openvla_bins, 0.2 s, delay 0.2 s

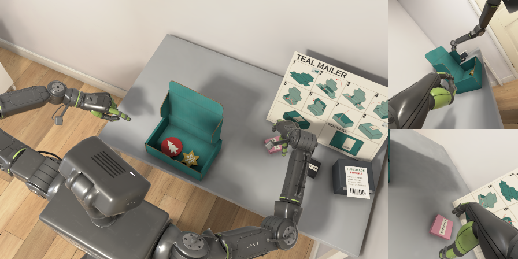R 319 42 1433, 4 48 88, -17 -86 48, 88, tips 15 -5 124, 24 98 125, 6 98 125, -10 41 66, -21 39 59. L -289 -39 1405, 46 46 76, -89 17 43, 0, tips 33 -78 95, 29 -110 122, 5 -40 64, -10 -38 59, -22 -37 55. Base. Camera 2136, 1 -48 -88

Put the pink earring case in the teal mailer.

127 135 143 127 127 126 236 128 128 128 128 128 128 128 128 128 128 128 128 128 128 128 128 128 128 128 128 128 0 128 128 128 128 128 128 128 128 128 128 128 128 128 128 128 128 128 128
